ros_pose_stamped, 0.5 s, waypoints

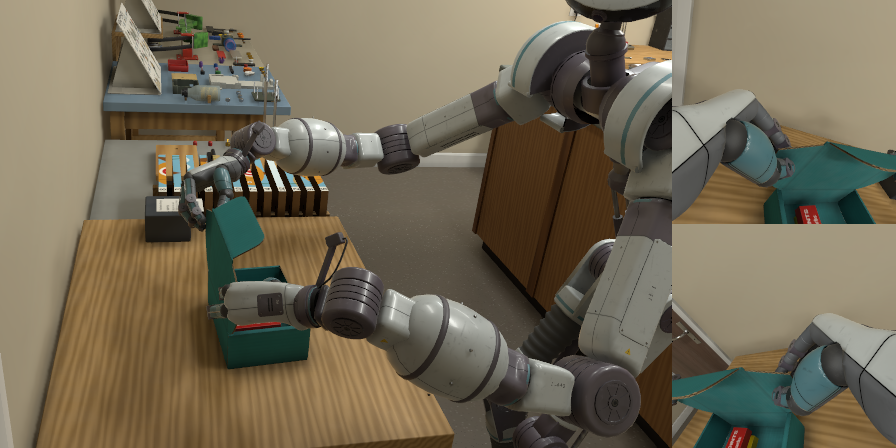R 845 -144 981, 1 85 -53, 100 0 1, 11, tips 22 40 153, 30 72 155, 6 71 155. L 820 171 979, 15 -84 -53, -99 -16 -3, 3, tips 22 -45 153, 30 -67 155, 6 -71 155. Base. Camera 949 1169 1610, -25 -87 -43, -97 24 9
right_pose: {position: {x: 0.8452, y: -0.1443, z: 0.9811}, orientation: {x: -0.619, y: -0.619, z: -0.344, w: 0.340}}
right_gripper: {position: 0.0114}
right_thumb: {thumb_x: 0.0217, thumb_y: 0.0396, thumb_z: 0.1531}
right_index: {index_x: 0.0300, index_y: 0.0716, index_z: 0.1548}
right_middle: {middle_x: 0.0055, middle_y: 0.0710, middle_z: 0.1547}
left_pose: {position: {x: 0.8199, y: 0.1712, z: 0.9787}, orientation: {x: 0.662, y: -0.571, z: 0.378, w: 0.305}}
left_gripper: {position: 0.0035}
left_thumb: {thumb_x: 0.0218, thumb_y: -0.0451, thumb_z: 0.1532}
left_index: {index_x: 0.0299, index_y: -0.0669, index_z: 0.1551}
left_middle: {middle_x: 0.0061, middle_y: -0.0710, middle_z: 0.1545}
base: {forward: 0.0000, left: 0.0000, turn_left: 0.000}

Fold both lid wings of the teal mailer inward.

right_pose: {position: {x: 0.8412, y: -0.1440, z: 0.9803}, orientation: {x: -0.686, y: -0.544, z: -0.373, w: 0.307}}
right_gripper: {position: 0.0000}
right_thumb: {thumb_x: 0.0218, thumb_y: 0.0460, thumb_z: 0.1531}
right_index: {index_x: 0.0300, index_y: 0.0635, index_z: 0.1545}
right_middle: {middle_x: 0.0055, middle_y: 0.0653, middle_z: 0.1543}
left_pose: {position: {x: 0.8148, y: 0.1687, z: 0.9785}, orientation: {x: 0.722, y: -0.493, z: 0.404, w: 0.269}}
left_gripper: {position: 0.0000}
left_thumb: {thumb_x: 0.0231, thumb_y: -0.0576, thumb_z: 0.1494}
left_index: {index_x: 0.0299, index_y: -0.0602, index_z: 0.1522}
left_middle: {middle_x: 0.0060, middle_y: -0.0659, middle_z: 0.1529}
